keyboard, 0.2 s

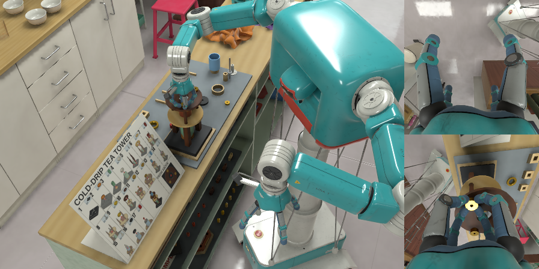R -117 1052 1134, 0 100 0, -25 0 97, 18, tips 0 -15 122, 15 0 122, 0 16 122, -16 0 122. L 124 905 561, 0 100 0, -34 0 94, 126, tips 0 73 123, 73 0 123, 0 -73 123, -73 0 123. Base. Camera 2118, -4 73 68, 100 5 0

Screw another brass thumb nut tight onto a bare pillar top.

R> q24 z4 thumb 0 -6 2 index 7 0 2 middle 0 7 2 ring -7 0 2
